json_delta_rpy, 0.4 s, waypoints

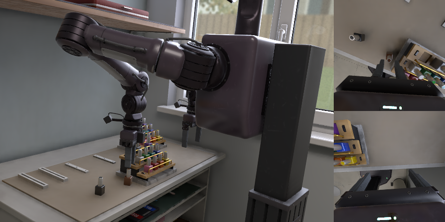R 346 -188 118, 0 0 -100, 17 -99 0, 110. L 363 141 89, 0 0 -100, 49 -87 0, 29. Base. Camera -401 857 470, 64 -75 -18, -74 -66 9

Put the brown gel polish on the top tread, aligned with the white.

{"right": {"position": {"x": 0.0, "y": -0.2, "z": 0.0}}, "left": {"position": {"x": 0.9, "y": 1.5, "z": -27.4}, "rotation": {"roll": 0.0, "pitch": -0.2, "yaw": 0.0}}, "base": {"forward": -0.2, "left": 0.0, "turn_left": 0.0}}
